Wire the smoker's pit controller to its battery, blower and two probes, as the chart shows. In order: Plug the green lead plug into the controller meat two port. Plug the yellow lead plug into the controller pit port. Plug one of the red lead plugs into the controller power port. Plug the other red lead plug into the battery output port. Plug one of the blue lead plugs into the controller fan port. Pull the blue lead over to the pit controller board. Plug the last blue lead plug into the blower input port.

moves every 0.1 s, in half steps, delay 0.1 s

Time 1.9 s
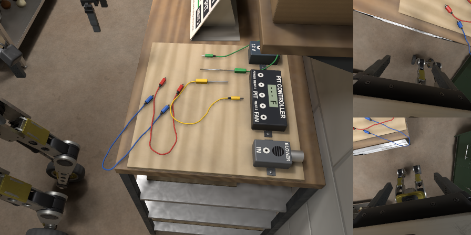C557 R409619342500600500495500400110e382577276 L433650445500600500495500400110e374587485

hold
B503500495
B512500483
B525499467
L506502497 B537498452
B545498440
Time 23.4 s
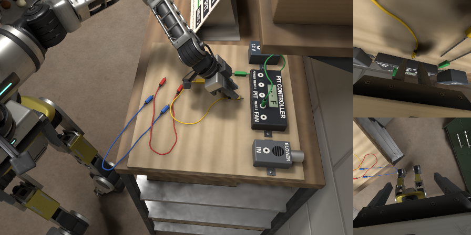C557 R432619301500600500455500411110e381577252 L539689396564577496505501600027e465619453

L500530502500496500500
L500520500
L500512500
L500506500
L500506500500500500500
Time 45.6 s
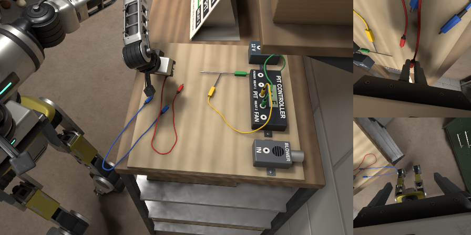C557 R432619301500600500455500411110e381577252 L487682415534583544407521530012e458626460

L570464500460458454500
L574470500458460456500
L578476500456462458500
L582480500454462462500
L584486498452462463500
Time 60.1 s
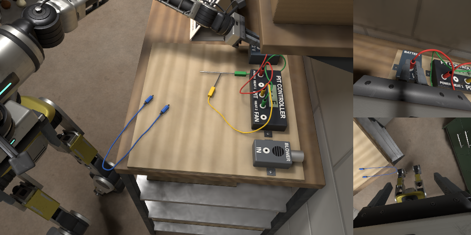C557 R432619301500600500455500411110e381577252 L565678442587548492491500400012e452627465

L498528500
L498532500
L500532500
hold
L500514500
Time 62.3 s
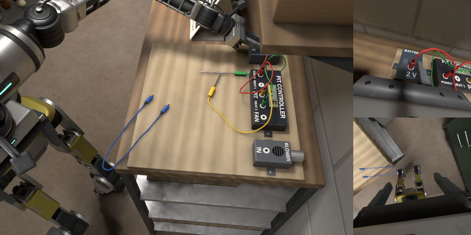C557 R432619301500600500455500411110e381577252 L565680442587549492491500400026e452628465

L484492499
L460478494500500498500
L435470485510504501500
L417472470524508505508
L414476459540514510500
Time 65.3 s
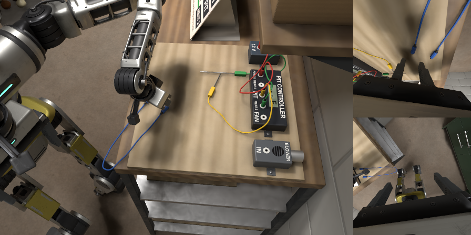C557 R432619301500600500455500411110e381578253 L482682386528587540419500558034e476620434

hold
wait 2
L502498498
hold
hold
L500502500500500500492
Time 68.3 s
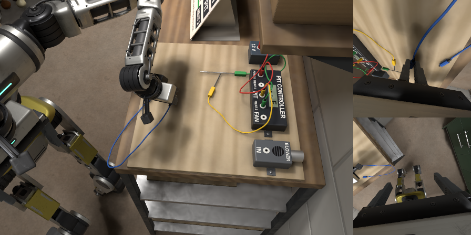C557 R432619301500600500455500411110e381577252 L491681385538587531411526537012e475621438

L567470487454460464500
L573476488452460465500
L575480488450462467500
L577484488447464471500
L583486488445464471500
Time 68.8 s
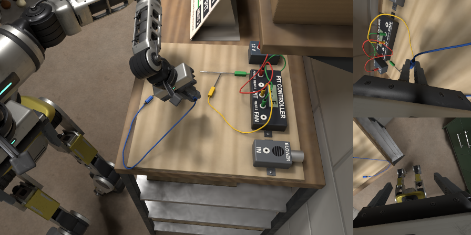C557 R432619301500600500455500411110e381577252 L509673381558580513421559484012e471622445

L587490491443464473500
L591494491441464477500
L591496493439464479500e496512506
L589502491437468481500
L585504490433470482500
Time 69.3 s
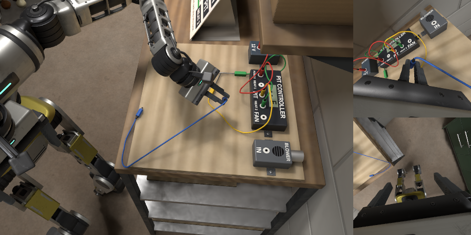C557 R432619301500600500455500411110e381577252 L530672377573568494447551433012e469626448

L581510488431474486500
L573518486436478491500
L567522485446484493500
L559524487464490496500
L547526488482496499500
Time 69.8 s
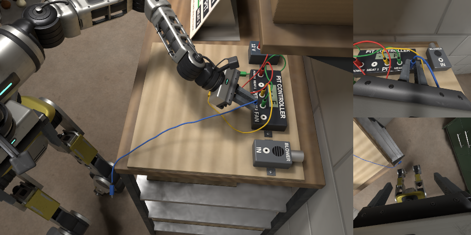C557 R432619301500600500455500411110e381577252 L551675374583551477469507405012e469633447

L529518489
L512512495498500500500
hold
hold
hold
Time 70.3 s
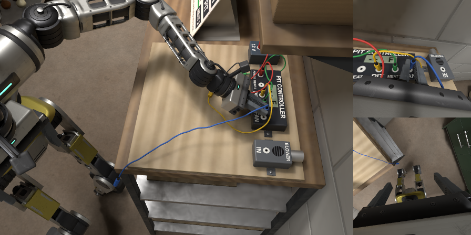C557 R432619301500600500455500411110e381577252 L558679372584548475471499404012e471636443

hold
hold
hold
hold
hold
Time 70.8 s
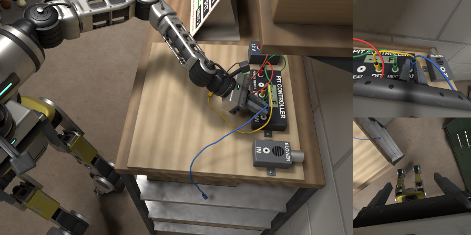C557 R432619301500600500455500411110e381577252 L558679372584548475471500404012e471636443

hold
hold
hold
hold
hold
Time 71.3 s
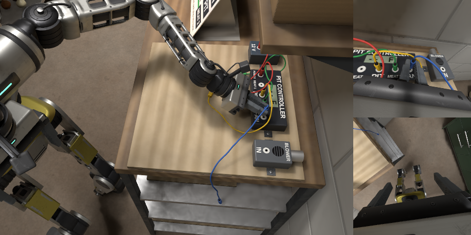C557 R432619301500600500455500411110e381577252 L558679372584548475471500404012e471636443

hold
hold
hold
hold
hold
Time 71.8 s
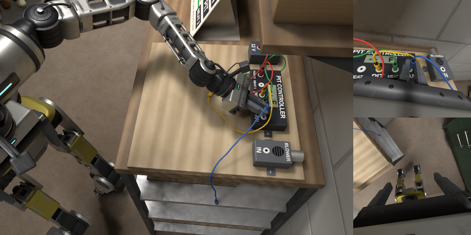C557 R432619301500600500455500411110e381577252 L558679372584548475471500404012e471636443

hold
hold
hold
hold
L502506500
L504512500e502498496
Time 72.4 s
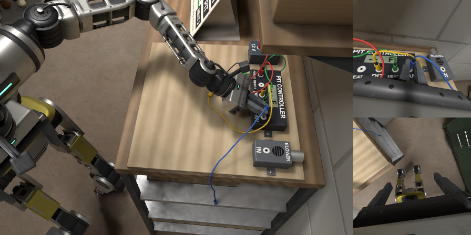C557 R432619301500600500455500411110e381577252 L558679372584548475471500404012e471636443

L502514500502500498500
L500512500
L498514500500500500500
L500514500
L500514500
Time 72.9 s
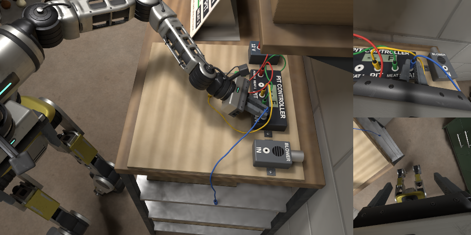C557 R432619301500600500455500411110e381577252 L558682372584548475471500404012e471636442

hold
hold
hold
hold
hold
L500516500
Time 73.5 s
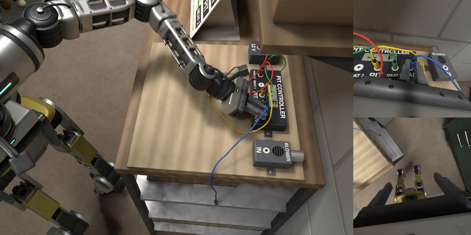C557 R432619301500600500455500411110e381577252 L558682372585547475471500404012e471637442

L500524502
L500530502
L500532500
L500534500
L500524500
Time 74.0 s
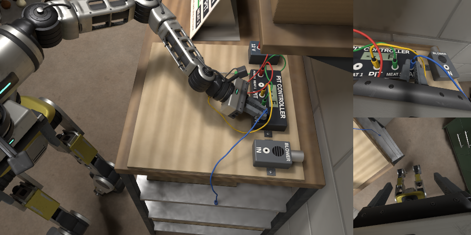C557 R432619301500600500455500411110e381577252 L558684372585546475471500404013e471638442

L500516500
L500506500
L500500500
L500496500
hold
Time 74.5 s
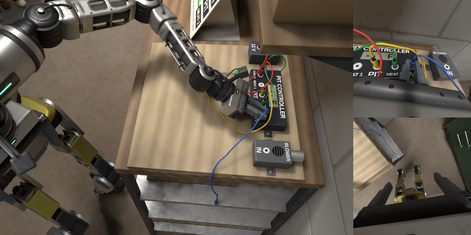C557 R432619301500600500455500411110e381577252 L558684372584548475471500404012e471638442

hold
L500496500500500500514
hold
hold
hold
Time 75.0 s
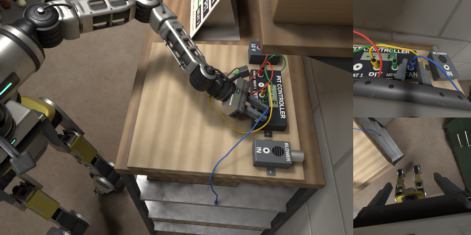C557 R432619301500600500455500411110e381577252 L558683372584548475471500404026e471637442

L496498500
L478488501
L456476498498498502500
L441470483487490515500
L436470467476480531514e506478496
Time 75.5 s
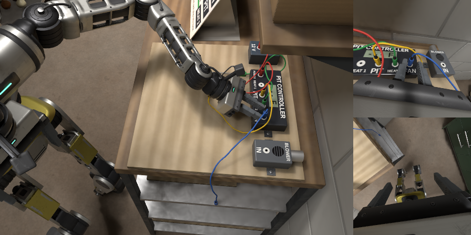C557 R432619301500600500455500411110e381577252 L553680372584548475472500404026e470636445

L440476457470470542500
L446484453468464546500
L451488447467460548500
L453490443469458548500
L455494440474454547500
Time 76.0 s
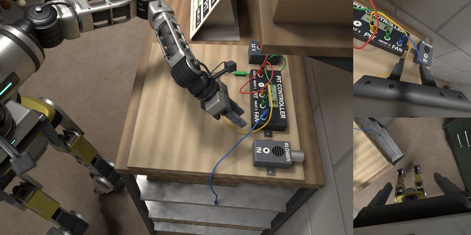C557 R432619301500600500455500411110e381577252 L538674361568570480505469405040e474633439

L457496440478452545500
L459498438480452543500e524494423
L463502438482450541500
L465508440488446541500
L465510440490444542500
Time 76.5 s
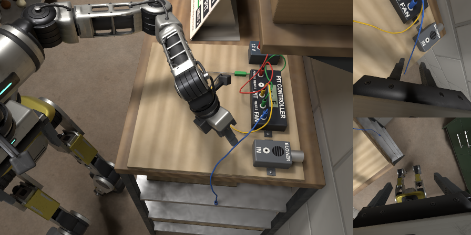C557 R432619301500600500455500411110e381577252 L527674344542590488558463428040e481632419

L469512444494442538500
L473516450496442536500
L478522457500446534500
L482528465502450530500
L485532471503462522500
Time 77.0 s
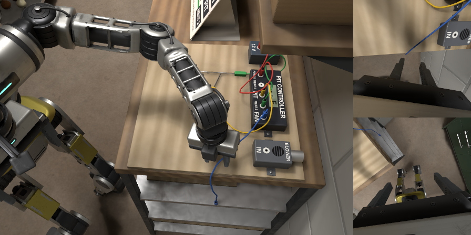C557 R432619301500600500455500411110e381577252 L519678330511599497595489471040e481634396

L491536480503478512500
L495528490502490506500
L498516496
hold
hold
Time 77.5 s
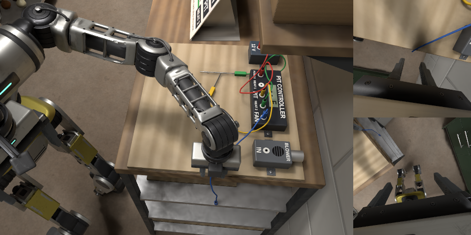C557 R432619301500600500455500411110e381577252 L516685326499600501600501491040e479636386

hold
L500520502500500498496
L500544502498500498492e499516510
L500570502
L500582502500500500496
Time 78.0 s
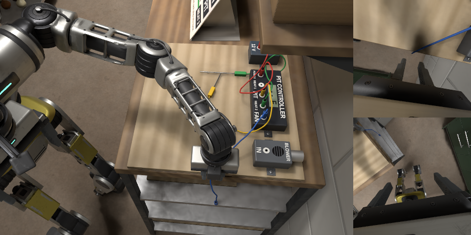C557 R432619301500600500455500411110e381577252 L517691326500600500600500490032e479638387

L498584500
L500572500
L500552500
L500534500
L500516500
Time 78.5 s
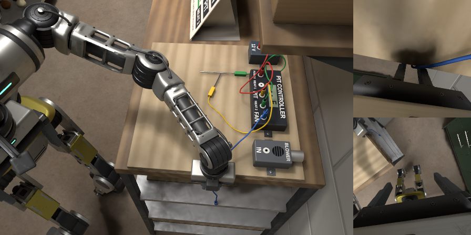C557 R432619301500600500455500411110e381577252 L516709326500600500600500490028e476647385

L500504500500500498497
hold
L500500500500500500473
hold
hold
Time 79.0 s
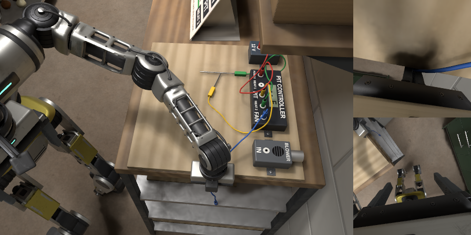C557 R432619301500600500455500411110e381577252 L516711326501600500600499490003e476648385

hold
hold
hold
hold
hold
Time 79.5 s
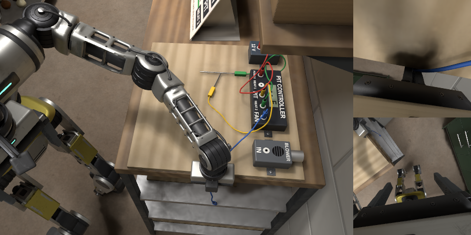C557 R432619301500600500455500411110e381577252 L516711326501600500600499490003e476648385

hold
hold
L500478498
L500450496498500500500
L500420492494500500500e517462515
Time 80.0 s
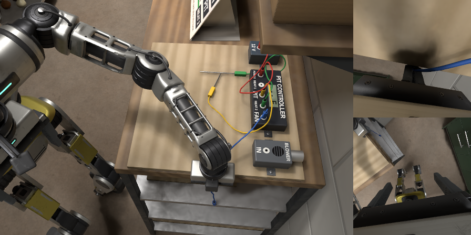C557 R432619301500600500455500411110e381577252 L516708325501600500600499490003e476647385

L499404490490500501500
L501400486482500503500
L505408484472500505500
L511420487464500504500
L511428489462500504500
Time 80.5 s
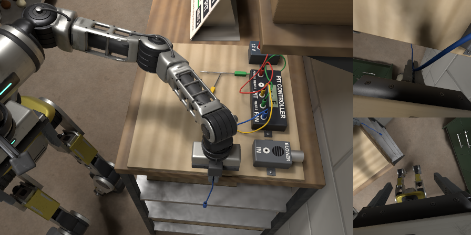C557 R432619301500600500455500411110e381577252 L517683322499598483600499490003e480639392

L511432491462500504500
L515432491462500504500
L518430495462500504500
L522426497462500504500
L524424497462500504500e503492522
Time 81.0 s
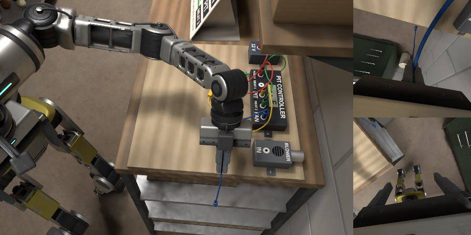C557 R432619301500600500455500411110e381577252 L521664320496586449600499491003e481638402

L524422497464500504500e501490518
L518414509464500504500e501492526
L509410526466500504500
L501422554472500503500
L496444576482500501500
